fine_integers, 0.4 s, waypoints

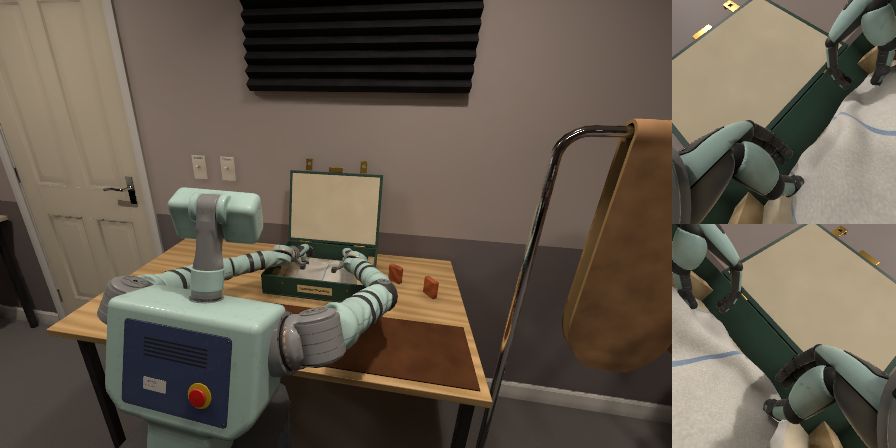R 825 -145 41, 52 19 -83, 79 27 56, 26, tips 13 20 104, 18 59 105, 4 59 105. L 817 14 42, 54 -13 -83, -81 18 -56, 26, tips 13 -20 104, 18 -59 106, 3 -59 105. Base. Camera -382 -394 703, 90 22 -37, 24 -97 1
82519,-14538,4130,15785,22189,6781,2605,1296,1995,10441,1766,5853,10547,377,5865,10535,81654,1405,4161,-16835,21133,-6461,2642,1253,-1986,10447,1792,-5876,10552,321,-5901,10524,0,0,0

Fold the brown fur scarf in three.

81130,-14771,8509,15992,22448,6403,3690,1287,1367,10440,1770,6487,10551,374,6487,10537,80291,1476,8509,-17033,21380,-6054,3631,1242,-1398,10446,1794,-6433,10555,318,-6449,10527,0,-5,0
